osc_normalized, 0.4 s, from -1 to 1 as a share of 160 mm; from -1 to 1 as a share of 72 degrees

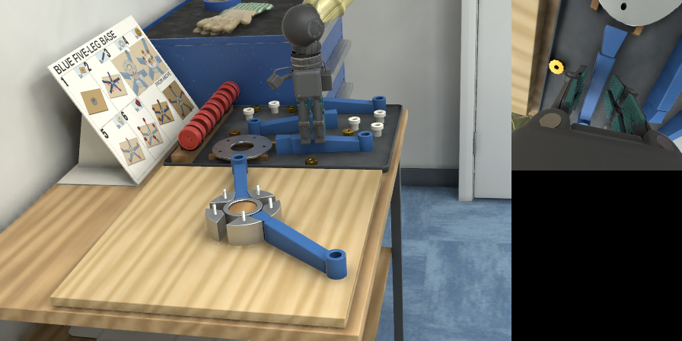R 647 -420 54, -2 0 -100, 4 -100 0, 40. Base. Camera 481 1058 657, 18 -89 -42, -98 -15 -10

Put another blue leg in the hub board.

[0.001, -0.004, -0.106, 0.000, 0.000, 0.000, 0.29, 0.000, 0.000, 0.000]
